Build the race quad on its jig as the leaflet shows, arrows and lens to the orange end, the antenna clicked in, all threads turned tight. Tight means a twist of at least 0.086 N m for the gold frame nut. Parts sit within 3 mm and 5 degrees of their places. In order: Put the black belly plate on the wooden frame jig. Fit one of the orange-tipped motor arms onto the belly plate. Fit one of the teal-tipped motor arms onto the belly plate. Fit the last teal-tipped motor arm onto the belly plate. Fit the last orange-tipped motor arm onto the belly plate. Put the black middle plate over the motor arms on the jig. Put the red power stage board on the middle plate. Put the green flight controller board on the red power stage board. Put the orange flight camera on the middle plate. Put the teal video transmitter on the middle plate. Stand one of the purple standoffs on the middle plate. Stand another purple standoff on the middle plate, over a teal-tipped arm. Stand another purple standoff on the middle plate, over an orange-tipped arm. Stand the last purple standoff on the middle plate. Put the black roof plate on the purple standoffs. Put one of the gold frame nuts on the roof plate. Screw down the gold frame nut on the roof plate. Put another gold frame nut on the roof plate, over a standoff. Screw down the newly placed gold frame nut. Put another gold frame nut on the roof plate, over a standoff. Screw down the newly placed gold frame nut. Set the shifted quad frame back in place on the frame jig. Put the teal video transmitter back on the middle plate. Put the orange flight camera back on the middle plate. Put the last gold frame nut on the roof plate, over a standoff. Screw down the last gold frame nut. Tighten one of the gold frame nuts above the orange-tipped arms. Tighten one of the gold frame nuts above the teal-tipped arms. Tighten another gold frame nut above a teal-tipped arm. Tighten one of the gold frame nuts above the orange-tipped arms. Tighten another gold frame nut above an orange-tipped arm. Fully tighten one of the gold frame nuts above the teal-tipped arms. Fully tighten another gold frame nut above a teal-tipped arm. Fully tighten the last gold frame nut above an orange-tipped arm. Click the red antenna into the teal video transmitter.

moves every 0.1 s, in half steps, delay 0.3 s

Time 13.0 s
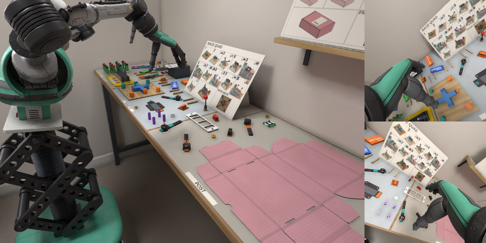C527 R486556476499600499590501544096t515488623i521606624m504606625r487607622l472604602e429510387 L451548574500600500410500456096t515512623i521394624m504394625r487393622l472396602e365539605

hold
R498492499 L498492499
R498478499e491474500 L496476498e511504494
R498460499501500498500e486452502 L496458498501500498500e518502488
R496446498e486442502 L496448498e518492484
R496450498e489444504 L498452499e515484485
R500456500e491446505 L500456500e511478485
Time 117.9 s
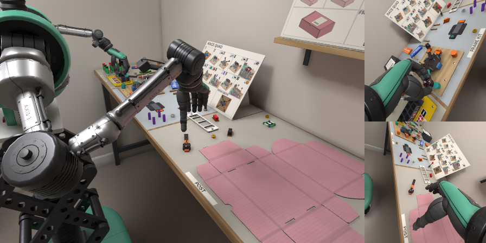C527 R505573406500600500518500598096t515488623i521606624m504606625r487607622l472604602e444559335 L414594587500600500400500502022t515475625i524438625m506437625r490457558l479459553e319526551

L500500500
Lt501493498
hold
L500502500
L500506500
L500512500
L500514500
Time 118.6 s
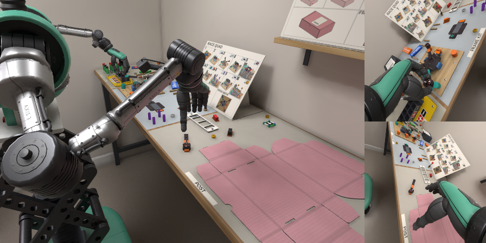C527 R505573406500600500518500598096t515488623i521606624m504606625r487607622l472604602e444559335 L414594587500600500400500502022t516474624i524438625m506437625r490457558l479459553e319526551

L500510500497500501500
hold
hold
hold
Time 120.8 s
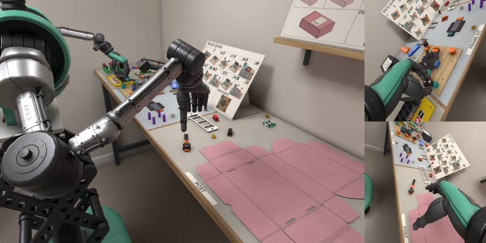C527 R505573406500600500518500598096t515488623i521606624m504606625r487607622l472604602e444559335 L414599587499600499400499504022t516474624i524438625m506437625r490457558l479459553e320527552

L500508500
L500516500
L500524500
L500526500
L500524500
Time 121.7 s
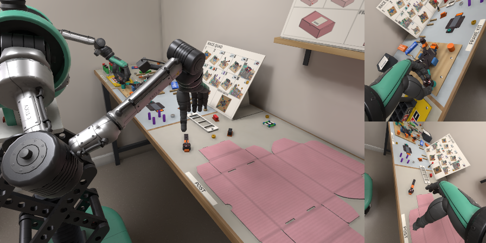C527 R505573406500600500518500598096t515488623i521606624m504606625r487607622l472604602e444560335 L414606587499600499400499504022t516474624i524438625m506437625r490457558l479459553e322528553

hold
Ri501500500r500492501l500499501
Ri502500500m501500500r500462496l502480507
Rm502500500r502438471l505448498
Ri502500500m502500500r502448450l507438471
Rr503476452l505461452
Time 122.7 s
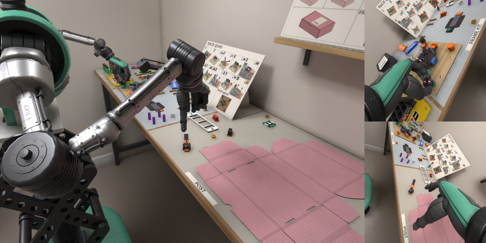C527 R505573406500600500518500598096t515488623i524605624m506606625r490540571l479537569e444560335 L414606587499600499400499504022t516474624i524438625m506437625r490457558l479459553e322528553

R502508488500504500500t500511501i500486501m500489500 Lt500499500i500501500m500501500
R507518472500508500500t500511501i500487500m500488500 Lt500501500i500499500m500499500
R512530454500514500500t500513500i500489500m500488500 Lt500502500i500498500m500498500
R518540436500522500500t500512500i500488500m500488500 L500496500t500502500i500497500m500497500
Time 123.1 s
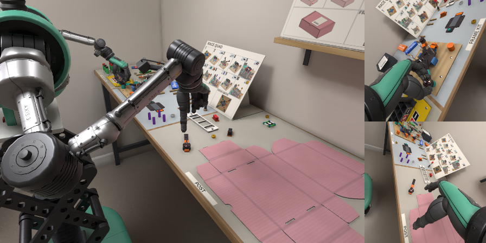C527 R505574405500600500519500598095t515491624i524599625m506603625r490540566l478539560e444560335 L414606587499600499400500504023t516475624i524437625m506437625r490457558l479459553e322528553

R522550421500528500500t500512500i500488500m500488500 L500486500t500503500i500497500m500497500
R523552419499528502500t500512500i500495500m500488500 L500466500t500508500i500489500m500490500r500501502l500501502
R520546429497524501500t500504500i500496500m500495500 L499444497t500506500i500489500m500490500r500502503l500502503
R514536446498518499500t500503500m500496500 L501424489500506500500t500503500r500501503l500501502
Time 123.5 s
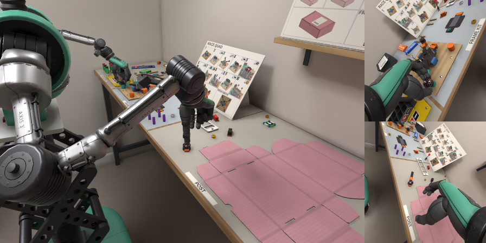C527 R508581394500600501531499595062t515507624i524582625m506586625r490540566l478539560e438565335 L414605587499600499400499504028t515477624i524435625m506434625r490457558l479459553e322528553

R509524464498512499500t500499500i500499500m500499500 L502410471500512500500l500500502
R506512481t501513498i499494499m500493498r500500499l501500498 L508412445500520500500r500500502l500500502
Rt500502500i500499500m500499500r499500500l501500500 L511426419502530501500r500500502
R500500500500500500500t500509499i500495499m500495499r500500499l500500499 L514444411502532501500r500500502l500500502
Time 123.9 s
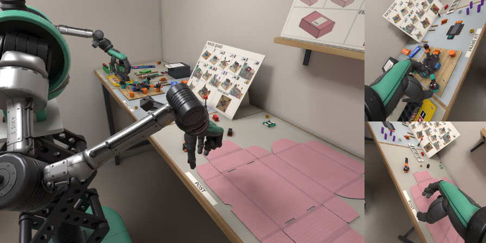C527 R512590381500600500546500589048t515514624i524577625m506578625r490540566l478539560e430571336 L414592585500600499400500507044t515483624i524424625m506424625r490459561l478460555e319526551

Rt499496501i500502501m500502501r500500501l500500501 L512458422500528500500r500500502
Ri500502500 L510470441498522499500r500500502l501500502
L507480463498514499500
L504488481500508500500r500501501
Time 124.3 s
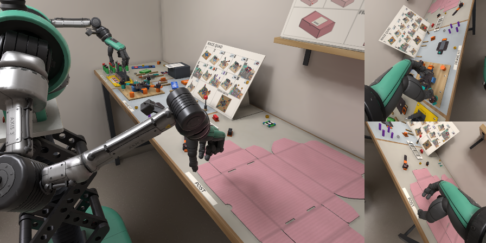C527 R513591379500600500548500588036t515522624i524573625m506573625r490540565l479539559e429571336 L417577569500600501403499526044t515483624i524424625m506424625r490459564l478460558e316525549

L499496493r500501501
hold
L500500500
hold
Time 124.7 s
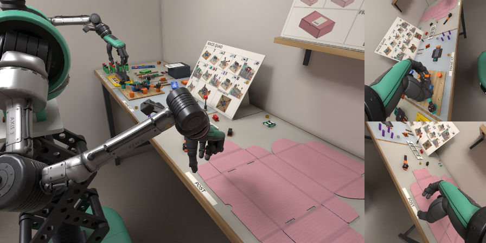C527 R513591379500600500548500588043t515518625i524576625m506576625r490540566l479539560e429571336 L418574562500600501406500535044t515483624i524424625m506424625r490460566l479461559e317525549

B501503500
B505512500
B510524499
B515536499
B519547498
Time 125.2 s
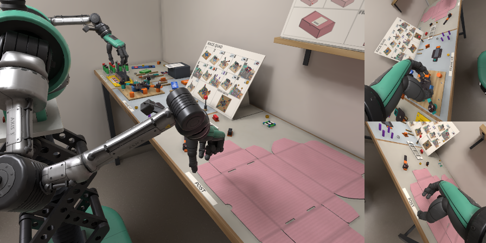C527 R513591379500600500548500588043t515517625i524576625m506576625r490540566l479539560e429571337 L418573562500600501406500535044t515483624i524424625m506424625r490460566l479461559e317525550

B522554498
B524557498
B524556499
B522553499
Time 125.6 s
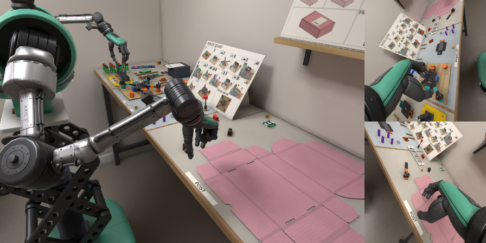C527 R510591397500600500548500588043t515517625i524576625m506576625r490540566l479539560e426571352 L416573580500600501407500536044t515483624i524424625m506424625r490460566l479461559e315525565

B519547499
B516539499
L498496495500500500500 B512528499
B506515499
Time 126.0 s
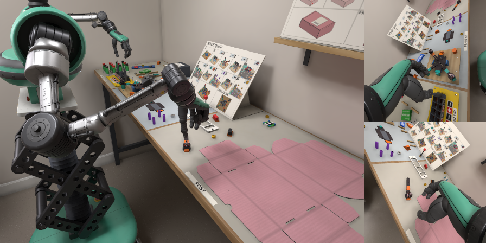C527 R507591423500600500548500588043t515517625i524576625m506576625r490540566l479539560e423571377 L414574607500600500407500536044t515483624i524424625m506424625r490460566l479461559e313525591

hold
hold
R500502491 L500496491
hold
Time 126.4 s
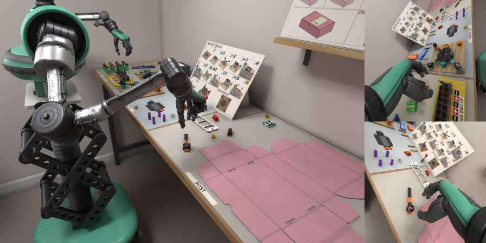C527 R505591434500600499548501587043t515517625i524576625m506576625r490540566l479539560e421571391 L412574618500600499407500536044t515483624i524424625m506424625r490460566l479461559e311525605

hold
hold
hold
hold
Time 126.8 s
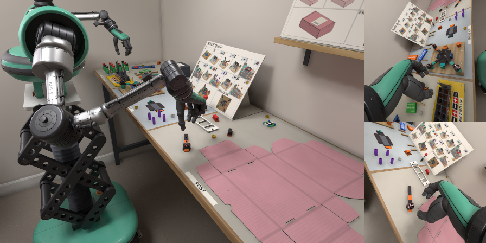C527 R505591432500600500549500587043t515517625i524576625m506576625r490540566l479539560e421571390 L413574616500600500407500536044t515483624i524424625m506424625r490460566l479461559e311525605

hold
hold
R499510502
R499524502
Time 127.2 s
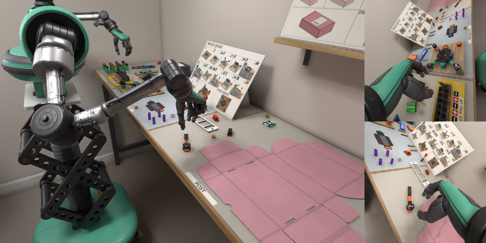C527 R505591432500600500549500587043t515517625i524576625m506576625r490540566l479539560e421571391 L413574616500600500407500536044t515483624i524424625m506424625r490460566l479461559e311525605

R497546501
R497562501
R499566502
R499560502
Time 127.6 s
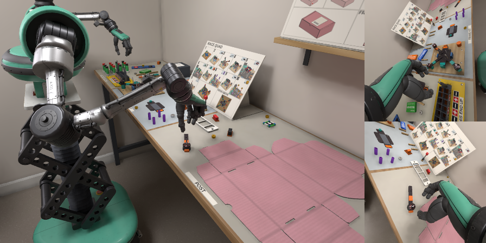C527 R505595433500600500548500587043t515517625i524576625m506576625r490540566l479539560e420572391 L413574617500600500407500536044t515483624i524424625m506424625r490460566l479461559e311525605

R497548501
R497536501
R500528500
R500522500
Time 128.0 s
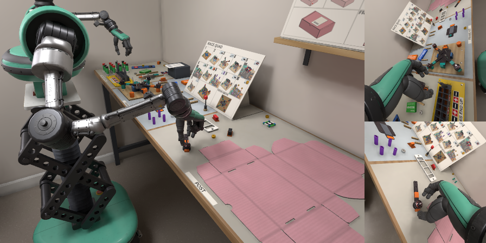C527 R505608433500600500548500588043t515517625i524576625m506576625r490540566l479539560e417575393 L413574617500600500407500536044t515483624i524424625m506424625r490460566l479461559e311525605

R500512500
hold
R500500500
hold
